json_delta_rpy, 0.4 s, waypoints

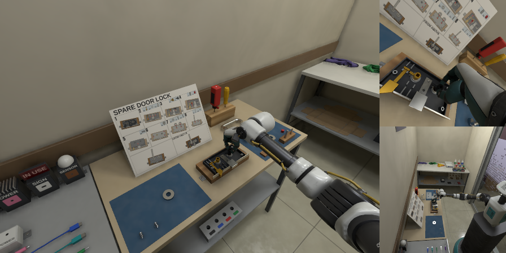R 490 -625 866, 0 1 -100, 97 -25 0, 5, tips 15 33 124, 15 61 125, 7 45 63, -10 42 56, -22 42 51. Base. Camera 234 -66 1452, 52 -59 -61, -76 -65 -3

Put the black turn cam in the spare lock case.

{"arm": {"position": {"x": 0.7, "y": 0.7, "z": -6.5}, "rotation": {"roll": 0.4, "pitch": 0.8, "yaw": -1.3}, "grip": 0.00, "thumb": {"thumb_x": 1.4, "thumb_y": 10.6, "thumb_z": -3.5}, "index": {"index_x": 2.0, "index_y": -10.9, "index_z": -2.8}, "middle": {"middle_x": 0.0, "middle_y": 0.1, "middle_z": 0.0}, "ring": {"ring_x": -0.2, "ring_y": 0.3, "ring_z": -0.2}, "little": {"little_x": 0.4, "little_y": 0.0, "little_z": -0.1}}, "base": {"forward": 0.1, "left": 0.0, "turn_left": 0.0}}
